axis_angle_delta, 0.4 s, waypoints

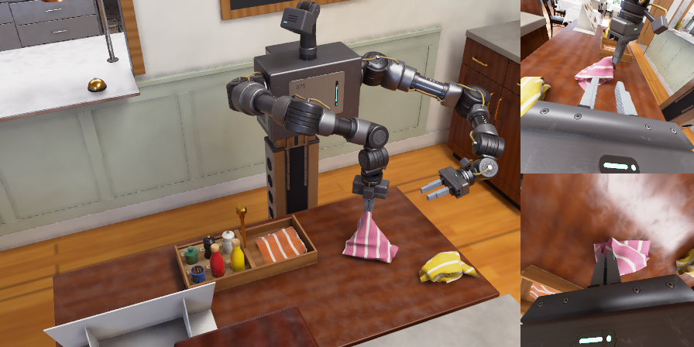R 494 32 117, 0 -1 -100, 65 76 0, 2. L 542 223 166, -7 -96 -26, -100 7 0, 31. Base. Camera 1726 -731 1272, -78 25 -57, 33 94 -4

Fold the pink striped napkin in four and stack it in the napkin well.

right position: 0.7 -1.1 4.7; rotation: 0.28 0.16 -0.95 1.8; gripper: 0.4
left position: 0.0 0.0 0.0
base: 0.0 0.0 0.0
